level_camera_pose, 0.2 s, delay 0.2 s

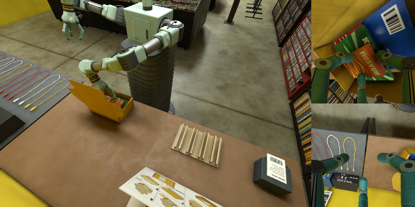R -552 430 949, -20 97 -16, 64 0 -77, 62, tips 0 -39 146, 34 20 147, -33 20 147. L -309 696 609, 36 88 -33, -81 46 36, 50, tips 0 37 146, 24 -15 146, -28 -20 146. Base. Camera 768, 0 76 65, 100 0 0
R362607487480597484564500423062t500500500i500500500m500500500 L423674402536588467419546536050t500500500i500500500m500500500 B500500500

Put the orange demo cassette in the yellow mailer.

L421671403516597481412523541079t500511500i516492501m487496500
